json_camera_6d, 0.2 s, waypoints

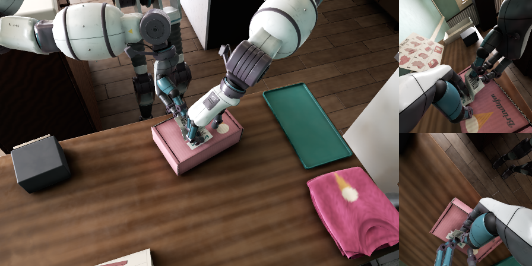R -49 -56 895, 52 85 -8, -26 25 93, 0, tips 21 46 153, 30 64 155, 5 63 155. L 20 -11 891, 6 49 87, 84 -50 22, 37, tips 22 -29 153, 30 -85 155, 5 -87 154. Base. Camera 835, 4 -55 -84
{"right": {"position": [-0.049, -0.056, 0.895], "rotation": [-0.817, 0.460, -0.347, -0.258, 0.246, 0.934], "gripper": 0.000, "thumb": [0.021, 0.046, 0.153], "index": [0.030, 0.064, 0.155], "middle": [0.005, 0.063, 0.155]}, "left": {"position": [0.020, -0.011, 0.891], "rotation": [-0.545, -0.714, 0.440, 0.836, -0.500, 0.224], "gripper": 0.037, "thumb": [0.022, -0.029, 0.153], "index": [0.030, -0.085, 0.155], "middle": [0.005, -0.087, 0.154]}, "base": [0.000, 0.000, 0.000]}

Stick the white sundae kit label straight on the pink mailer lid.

{"right": {"position": [-0.049, -0.055, 0.893], "rotation": [-0.817, 0.461, -0.345, -0.257, 0.245, 0.935], "gripper": 0.000, "thumb": [0.021, 0.045, 0.153], "index": [0.030, 0.064, 0.154], "middle": [0.005, 0.064, 0.155]}, "left": {"position": [0.021, -0.008, 0.898], "rotation": [-0.543, -0.716, 0.438, 0.836, -0.507, 0.208], "gripper": 0.041, "thumb": [0.021, -0.029, 0.153], "index": [0.030, -0.091, 0.156], "middle": [0.005, -0.090, 0.156]}, "base": [0.000, 0.000, 0.000]}
